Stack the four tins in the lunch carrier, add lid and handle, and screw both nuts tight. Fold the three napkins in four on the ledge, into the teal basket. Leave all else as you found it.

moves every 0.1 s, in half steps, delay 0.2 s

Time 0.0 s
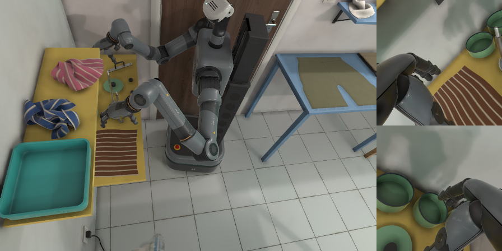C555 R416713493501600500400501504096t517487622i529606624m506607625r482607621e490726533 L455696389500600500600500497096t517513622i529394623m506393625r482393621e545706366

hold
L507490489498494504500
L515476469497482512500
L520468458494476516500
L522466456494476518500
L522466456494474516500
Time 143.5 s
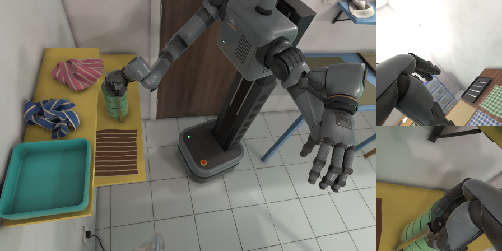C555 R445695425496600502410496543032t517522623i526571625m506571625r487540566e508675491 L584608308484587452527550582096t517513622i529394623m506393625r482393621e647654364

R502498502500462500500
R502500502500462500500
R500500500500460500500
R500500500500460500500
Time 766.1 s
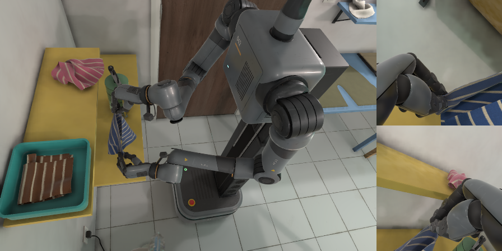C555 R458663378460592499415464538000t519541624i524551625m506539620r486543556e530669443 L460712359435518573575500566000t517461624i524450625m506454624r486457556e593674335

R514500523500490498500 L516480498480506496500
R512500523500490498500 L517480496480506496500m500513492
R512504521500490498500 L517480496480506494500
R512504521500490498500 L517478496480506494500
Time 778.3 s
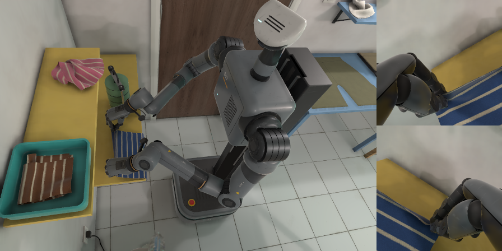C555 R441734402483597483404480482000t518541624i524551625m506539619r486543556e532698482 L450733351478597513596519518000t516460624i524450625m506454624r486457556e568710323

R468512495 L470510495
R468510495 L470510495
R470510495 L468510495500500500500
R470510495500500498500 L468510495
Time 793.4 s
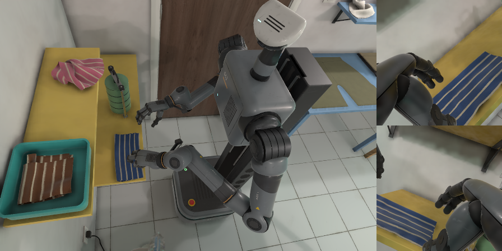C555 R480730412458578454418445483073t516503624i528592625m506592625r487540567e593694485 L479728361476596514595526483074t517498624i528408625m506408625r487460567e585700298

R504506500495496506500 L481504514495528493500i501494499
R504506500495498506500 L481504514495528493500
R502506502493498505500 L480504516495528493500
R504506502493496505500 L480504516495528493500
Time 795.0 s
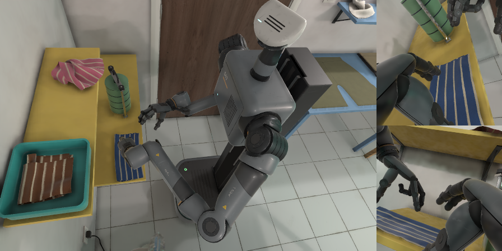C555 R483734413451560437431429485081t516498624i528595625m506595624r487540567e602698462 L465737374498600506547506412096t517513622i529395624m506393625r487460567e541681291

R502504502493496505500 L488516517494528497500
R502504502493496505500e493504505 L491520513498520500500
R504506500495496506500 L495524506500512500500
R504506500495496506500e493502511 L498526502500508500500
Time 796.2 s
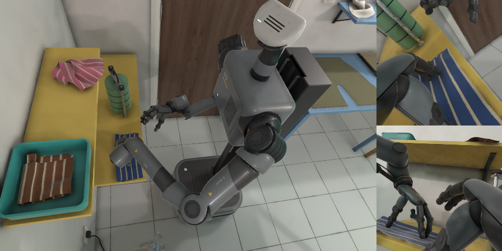C555 R484736413450548428440421489081t516498624i528595625m506595624r487540567e599700466 L461749379500600502518502402096t517513622i529395624m506393625r487460567e531681300

hold
hold
L500502500
hold
L500502500
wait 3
Lt500499500
L500504500
hold
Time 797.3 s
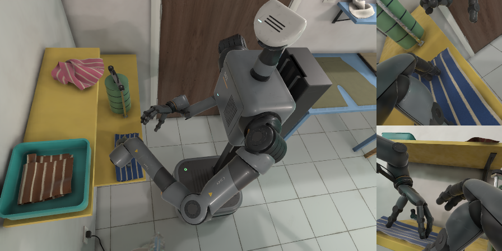C555 R484736413450548428440421489081t516498624i528595625m506595624r487540567e599700466 L461749379500600502518502402096t517513622i529395624m506393625r487460567e531681301

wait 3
R500500500
Lt500498501
hold
hold
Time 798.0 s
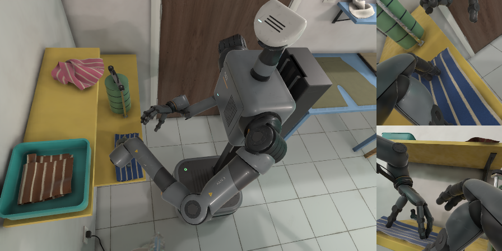C555 R485736413450548428440421489081t516498624i528595625m506595624r487540567e599700466 L461750378500600502518502402096t517514621i529395624m506393625r487460567e531681301

Lt500498500
L496504498500496500500
L490504497500492500500
L484504496500488500500m500501500e498496500
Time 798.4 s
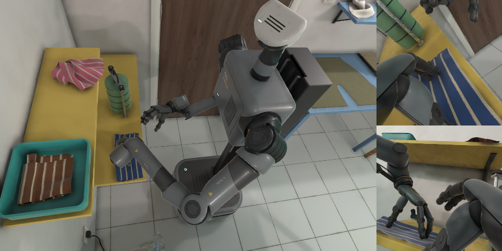C555 R485736413450548428440421489081t516498624i528595625m506595624r487540567e599700466 L461749378500600502519502402096t517513622i529395624m506393625r487460567e531681301

L482502496502486500500t500498500
L480504496500484500500
L482504496500484500500t500498500
L482504496500486500500t500497500
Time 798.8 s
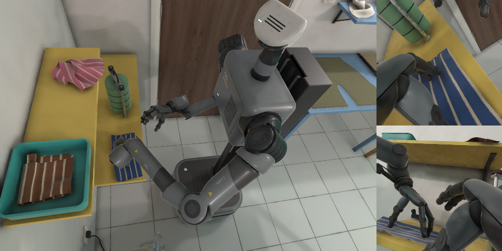C555 R485736413450548428440421489081t516498624i528595625m506595624r487540567e599700466 L457750378499600502529502404096t517511621i529395624m506393624r487460567e531681301

L482504494500486500500t500497501
L484504496500486500500
L486502497502482500500
L486502495502480500500
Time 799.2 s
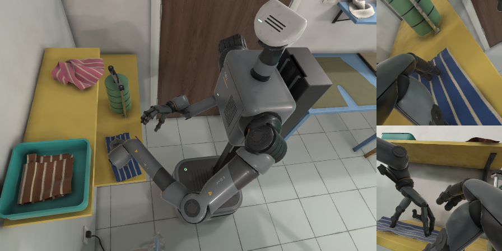C555 R485736413450548428440421489081t516498624i528595625m506595624r487540567e599700466 L454750377499600502537502407096t518510622i529395624m506393624r487460567e531681301

L486504495500480500500
L488504497500482502500
L488504497500482502500
L488504497502480500500
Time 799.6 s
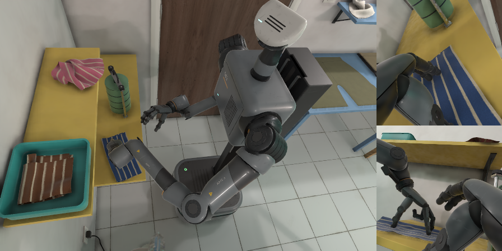C555 R485736413450548428440421489081t516498624i528595625m506595624r487540567e599700466 L452749376499600502551502414096t518510622i529395624m506393624r487460567e532683302

L486504497502480500500
L486502497500480500500
L488504497500482500500
L490504497500482502500t499498500
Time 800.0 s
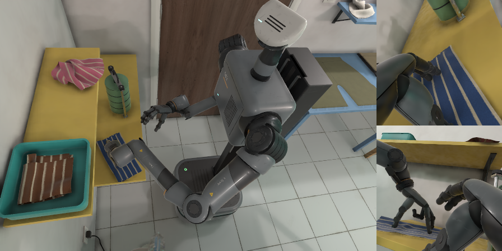C555 R485736413450548428440421489081t516498624i528595625m506595624r487540567e599700466 L449749376499600501563502422096t518510622i529395624m506393624r487460567e533685303

L492504495500480502500
L494504495500478500500
L494504497500478500500t500498501m500500501
L496504498500480500500
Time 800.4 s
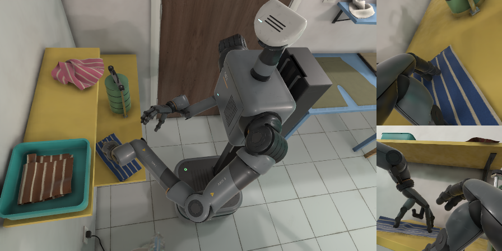C555 R485736413450548428440421489081t516498624i528595625m506595624r487540567e599700466 L447749375498600501573502432096t516509622i529395624m506393624r487460567e536688304

L496504498500480500500t501498501
L498504498500484500500
Lt502499500m500501500
L500504500500496500500t502500500
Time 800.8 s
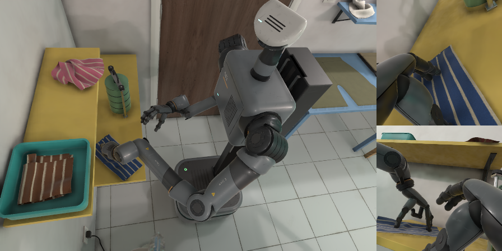C555 R485736413450548428440421489081t516498624i528595625m506595624r487540567e599700466 L447749374498600501582502442096t516508622i529395624m506392625r487460567e538691306

Lm500501500
Lt502499500m500501500
L500504498
Lm500501500
Lt501500500
hold
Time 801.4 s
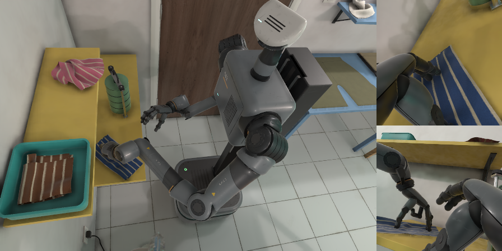C555 R485736413450548428440421489081t516498624i528595625m506595624r487540567e599700466 L446749374498600501583502444096t518509622i529395624m506393625r487460567e538691307

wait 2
L500504498500492500500t500499500m500501500
L500504498500484500500
L502504498500480500500
L502504498500480500500
L500504498500480500500
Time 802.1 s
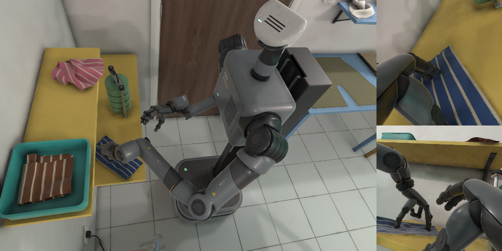C555 R485736413450548428440421489081t516498624i528595625m506595624r487540567e599700466 L446749374498600501586502448096t517509622i529395624m506393624r487460567e539693307

L500504498500478500500
L500504498500478500500
L502504498500480500500
L502504498500480500500
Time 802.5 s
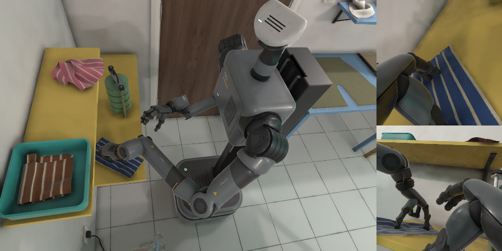C555 R485736413450548428440421489081t516498624i528595625m506595624r487540567e599700466 L446749374498600500593502463096t517509622i529395624m506393624r487460567e542696311

L504502498500480500500
L504502498500480500500m500501501
L506502499500480500500
L506504501500480500500
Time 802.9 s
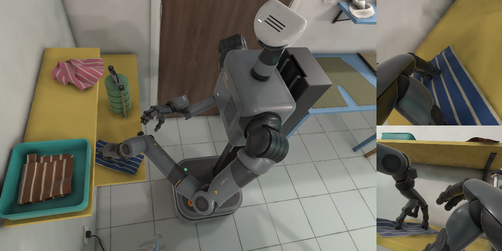C555 R485736413450548428440421489081t516498624i528595625m506595624r487540567e599700466 L447749373498600500597502477096t517508622i529395624m506393624r487460567e544699314

L506504499500480500500
L504504498500480500500
L504504498500480500500m500502500e503506510
L504504498500482500500
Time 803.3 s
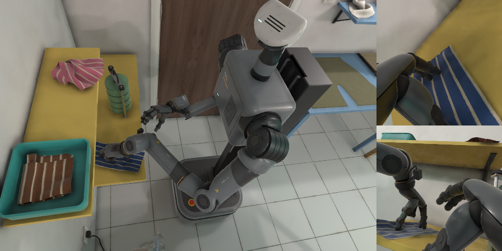C555 R485736413450548428440421489081t516498624i528595625m506595624r487540567e599700466 L448749374497600500600503491096t517508622i529395624m506392625r487460567e546701317

L506504499500482500500
L510504501500480500500
L512502501500480500500
L512504501500480500500
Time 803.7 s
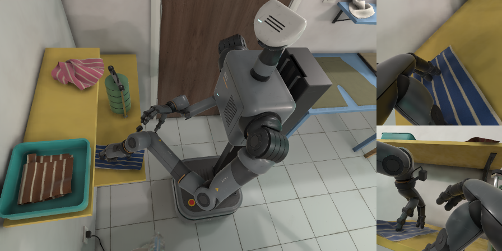C555 R485736413450548428440421489081t516498624i528595625m506595624r487540567e599700466 L449749373497600500600503503096t517508622i529395624m506394625r487460567e546702319

L512504501500482500500t501500500
L512504501498488500500
L514504501
L514504501
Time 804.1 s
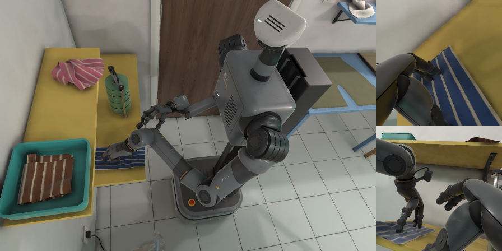C555 R485736413450548428440421489081t516498624i528595625m506595624r487540567e599700466 L451749374497600500599503516096t517508622i529395624m506393625r487460567e548704322

L514504501
L510504501m500501500
Lm500500499
Lm500499500
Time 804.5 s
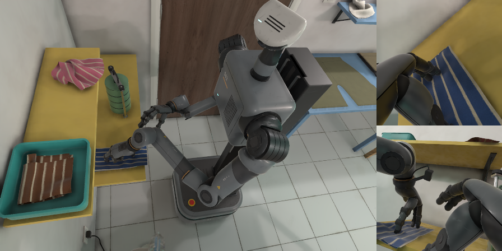C555 R485736413450548428440421489081t516498624i528595625m506595624r487540567e599700466 L454749374497600499598503519096t518508622i529395624m506393625r487460567e550705322

Lm500499500
L500504500500500500500
hold
hold
hold
hold
Lt499500500
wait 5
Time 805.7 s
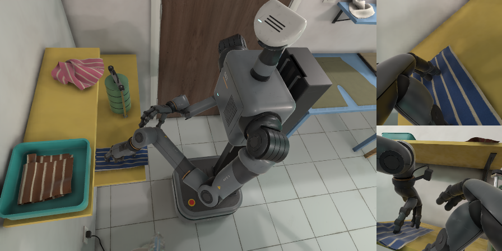C555 R485736413450548428440421489081t516498624i528595625m506595624r487540567e599700466 L454749374497600499598503519096t518508622i529395624m506393625r487460567e550705322

Lm500501501
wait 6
L506504501
L512504501
L516504502
L514504501m500501499
L510504501
